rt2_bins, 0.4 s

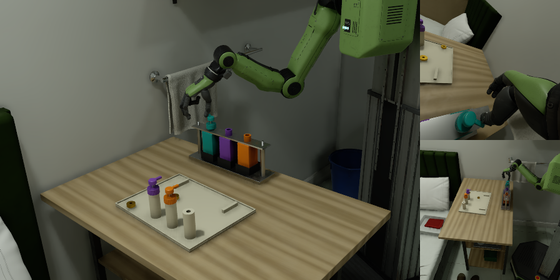R 566 -247 935, -1 -4 -100, 97 -26 0, 46, tips 15 18 125, 24 80 126, 7 79 125, -10 41 66. Base. Camera 1044 1237 1505, -30 -87 -40, -94 35 -5

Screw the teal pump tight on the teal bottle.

0 123 129 128 128 128 128 119 128 125 128 128 128 128 128 128 128 128 128 128 128 128 128
